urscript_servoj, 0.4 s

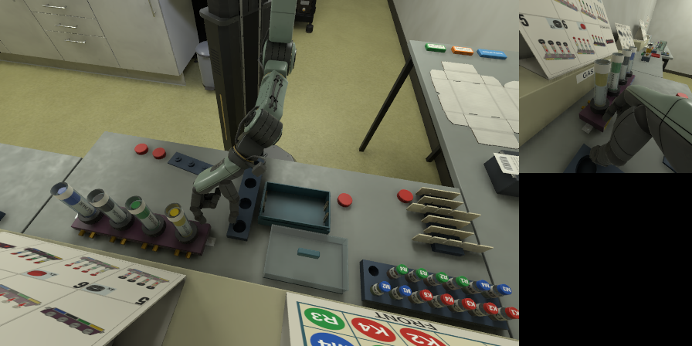R joints 56 6 94 -34 -69 94, 317 -530 49, 34 -35 -87, -72 -69 0, 38, tips 20 13 149, 22 88 150, 8 53 89, -13 49 79. Torso joints 755. Base. Camera 570 -649 622, -38 43 -82, 73 68 2
servoj([0.9799, 0.1050, 1.6374, -0.5987, -1.1999, 1.6378])
rq_move(171)
set_thumb([0.020, 0.013, 0.149])
set_index([0.022, 0.088, 0.150])
set_middle([0.008, 0.053, 0.089])
set_ring([-0.013, 0.049, 0.079])
set_torso([0.755])
set_base([0.000, 0.000, 0.0000])

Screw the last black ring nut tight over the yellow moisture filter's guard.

servoj([1.2475, 0.0829, 1.6611, -0.2353, -0.9732, 1.0838])
rq_move(159)
set_thumb([0.019, 0.013, 0.149])
set_index([0.019, 0.099, 0.150])
set_middle([0.008, 0.052, 0.089])
set_base([0.000, 0.000, -0.0014])
